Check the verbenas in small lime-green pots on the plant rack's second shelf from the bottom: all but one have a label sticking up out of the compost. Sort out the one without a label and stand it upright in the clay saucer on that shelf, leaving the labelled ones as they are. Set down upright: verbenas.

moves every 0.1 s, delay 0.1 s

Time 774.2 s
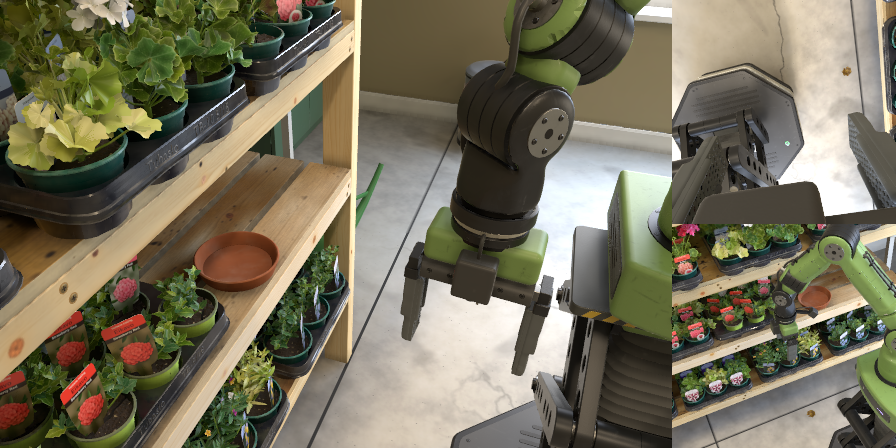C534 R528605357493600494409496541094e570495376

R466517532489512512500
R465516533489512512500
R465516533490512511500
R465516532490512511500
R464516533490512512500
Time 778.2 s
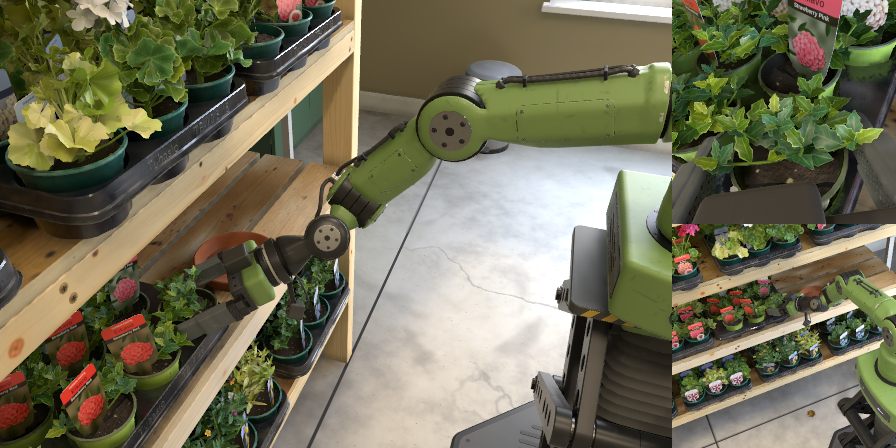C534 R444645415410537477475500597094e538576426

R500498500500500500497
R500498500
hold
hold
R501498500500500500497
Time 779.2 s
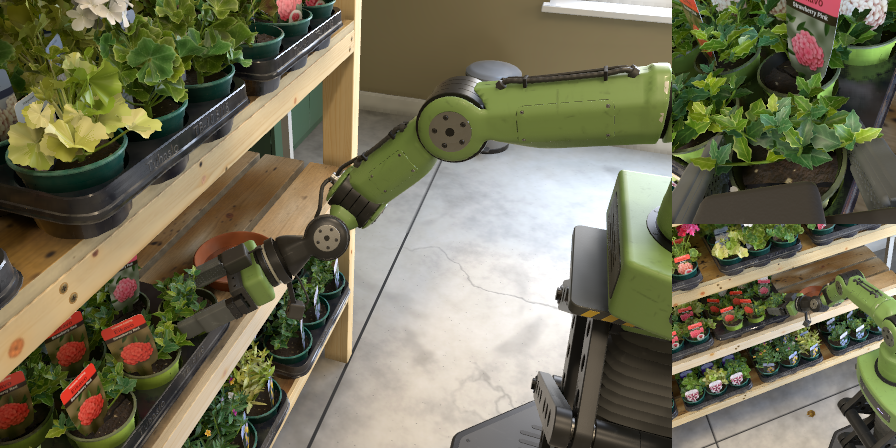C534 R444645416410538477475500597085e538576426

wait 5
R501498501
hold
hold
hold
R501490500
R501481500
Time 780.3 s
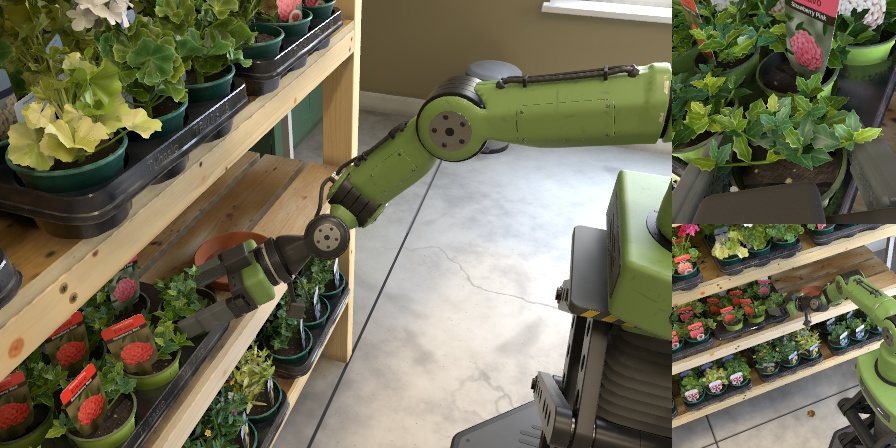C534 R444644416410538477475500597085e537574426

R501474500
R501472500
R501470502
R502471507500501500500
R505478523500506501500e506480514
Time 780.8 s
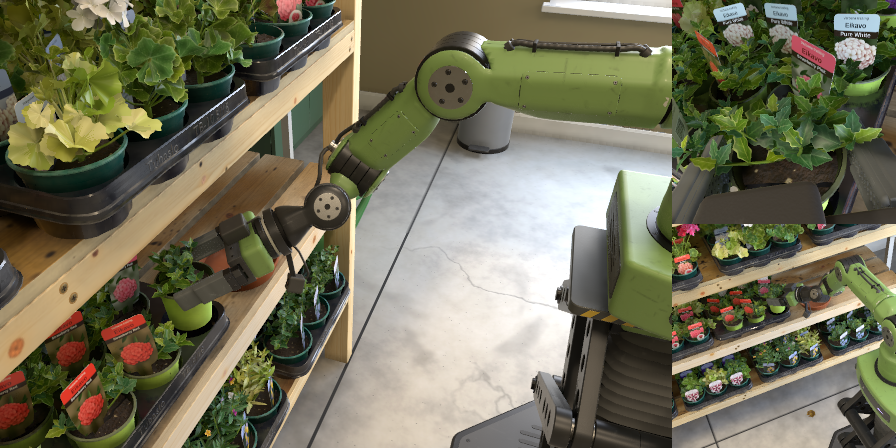C534 R444632417410538477475500597085e536562427

R509487540500510501500e508487518
R512495550499511500500
R511498552500512500500
R512508551500513500500
R512510549500513501500
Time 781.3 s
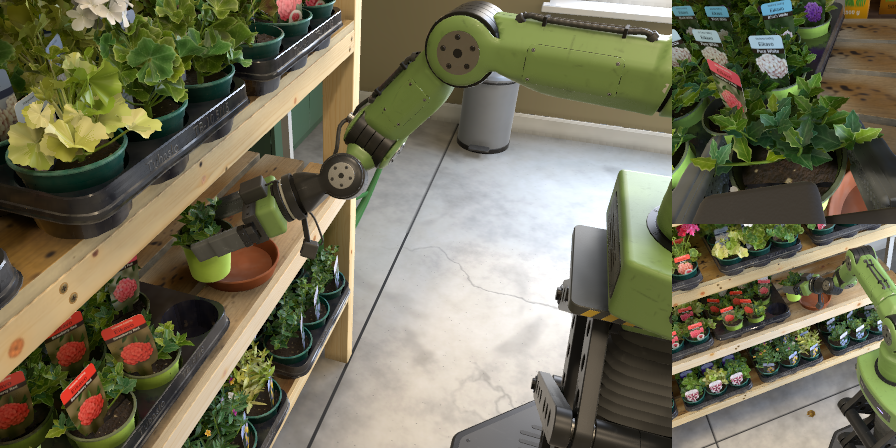C534 R449628439408538494494500600085e540555435

R512514546500512501500
R510516540500511500500
R507513529500508500500
R505508519500505500500
R503503509
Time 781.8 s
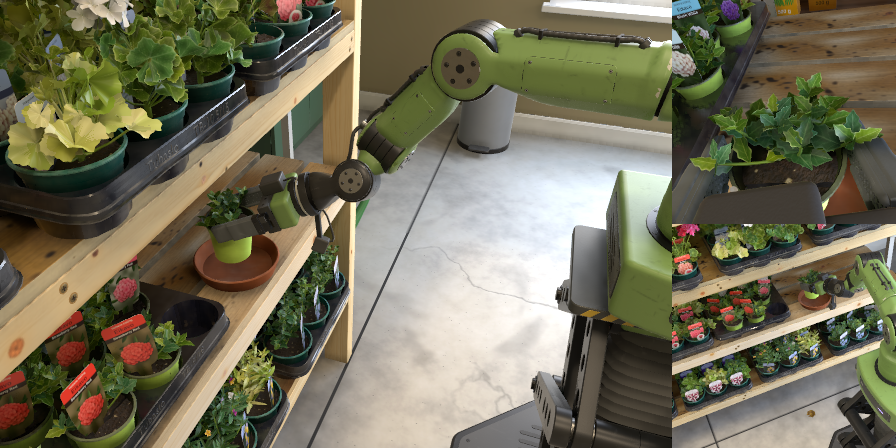C534 R454636461408537512513501599085e544564442

R502500503501501500500
hold
hold
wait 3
R500498498
hold
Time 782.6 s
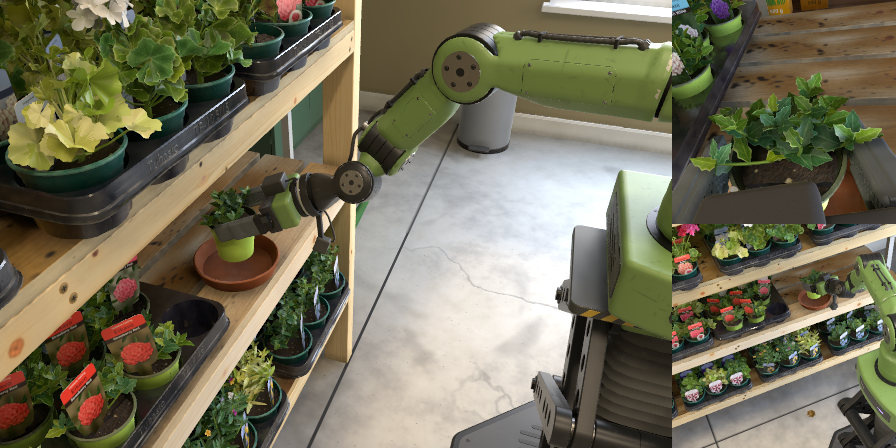C534 R454637462408537513514500599085e544564442

hold
hold
R501504500
R501510500
R502513500500501500500
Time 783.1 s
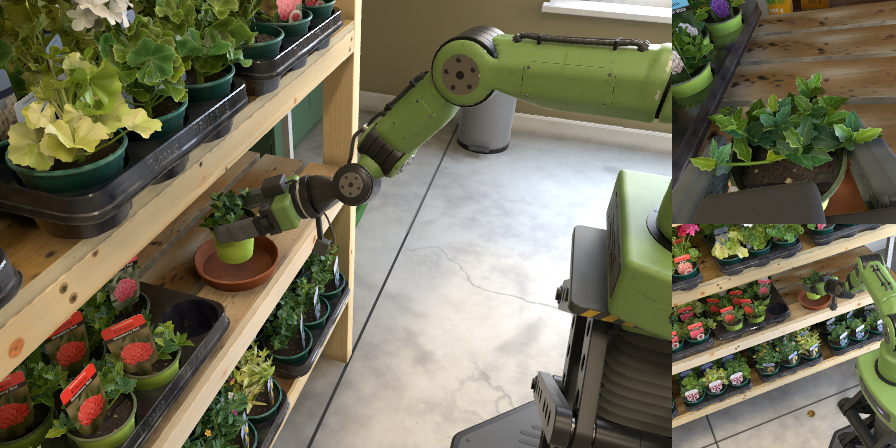C534 R454638462408537513514500599085e544565442

R502510500
R501508500
R500506500
R501503499
hold
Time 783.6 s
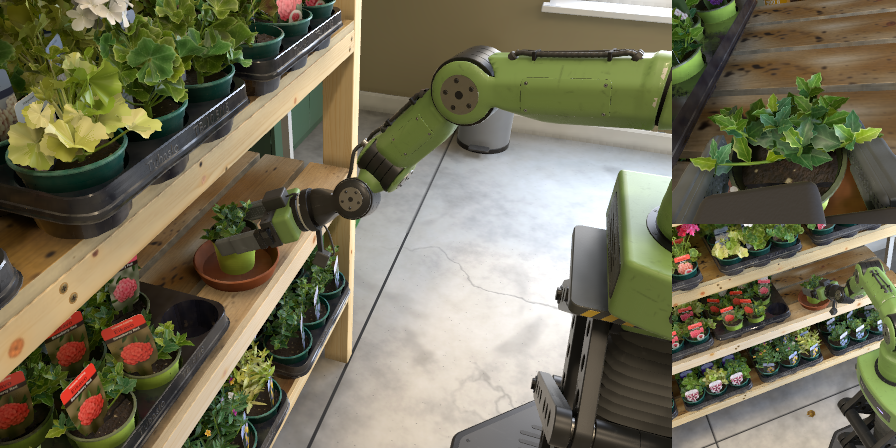C534 R454644462408537514515500599085e545571441

hold
hold
R500499500500500500509
hold
hold
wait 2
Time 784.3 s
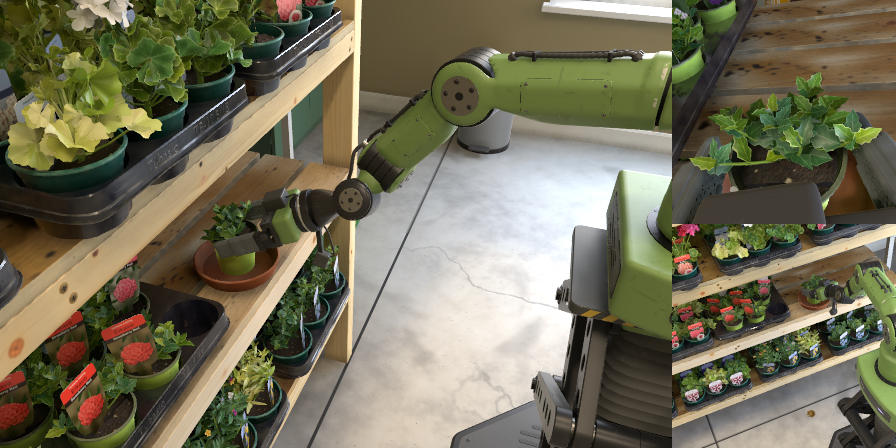C534 R454644462408537514515500599094e545571441

hold
R506497499
R514495498
R523492496
R531491495e504480509
R536490495e507480512
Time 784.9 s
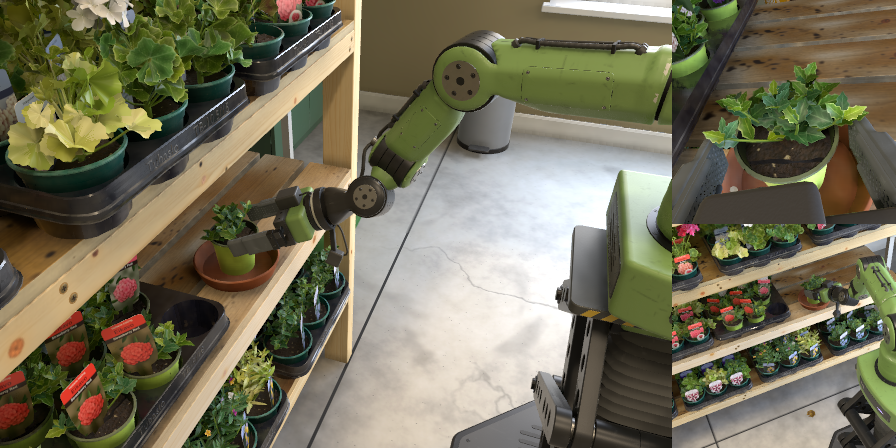C534 R461642461408537514515500599094e545567443

R539491494e506484510
R535492495
R526493496
R516497497
hold
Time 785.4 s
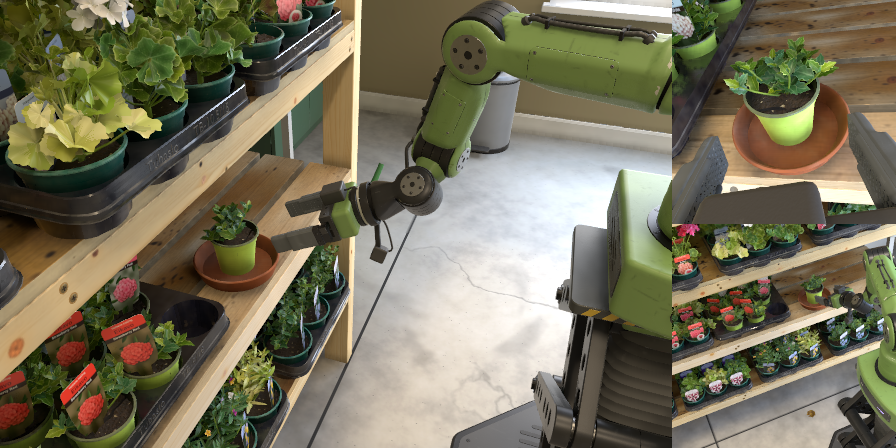C534 R479638458408537514515500599094e548559447

hold
hold
hold
hold
hold
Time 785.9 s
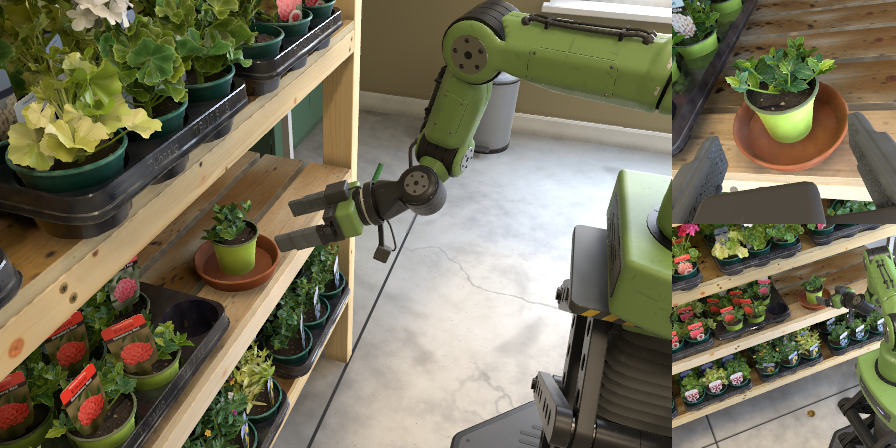C534 R479638458408537514515500599094e548559447

hold
hold
hold
hold
hold
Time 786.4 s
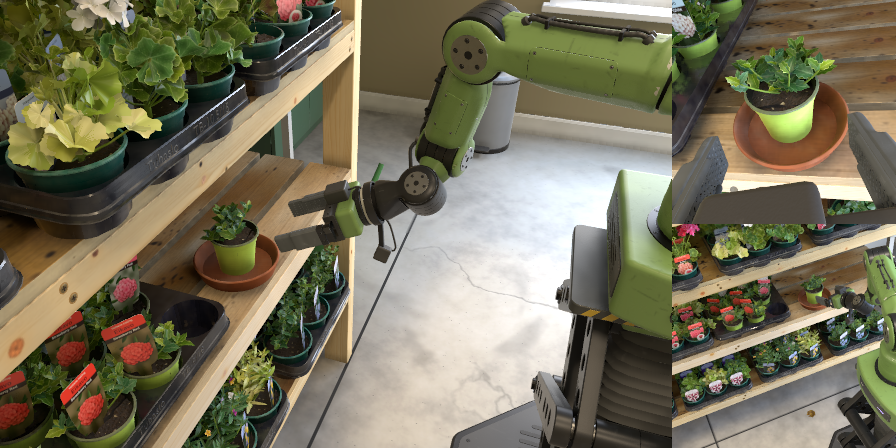C534 R479638458408537514515500599094e548559447

done
